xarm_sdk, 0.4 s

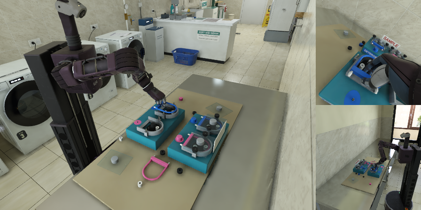R 462 29 116, 9 20 -98, 91 -42 0, 10, tips 13 26 104, 20 49 106, 5 49 106, -9 36 47, -18 35 43. Base. Camera 605 -854 691, -15 82 -55, 99 15 -5
arm.set_servo_cartesian([462.2, 29.2, 115.6, 179.9, -12.4, 65.3])
arm.set_gripper_position(102)
arm.move_thumb(12.9, 26.3, 104.1)
arm.move_index(20.2, 48.7, 105.8)
arm.move_middle(4.7, 48.5, 105.6)
arm.move_ring(-8.9, 36.3, 46.9)
arm.move_little(-18.3, 35.1, 43.0)
base.move(0.0, 0.0, 0.0)

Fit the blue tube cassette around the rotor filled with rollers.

arm.set_servo_cartesian([461.2, 27.8, 115.5, 179.9, -12.4, 65.3])
arm.set_gripper_position(0)
arm.move_thumb(13.7, 36.3, 101.1)
arm.move_index(19.2, 44.0, 104.0)
arm.move_middle(4.5, 43.2, 103.3)
arm.move_ring(-9.0, 36.5, 46.5)
arm.move_little(-18.0, 35.1, 43.2)
base.move(0.1, 0.1, 0.0)
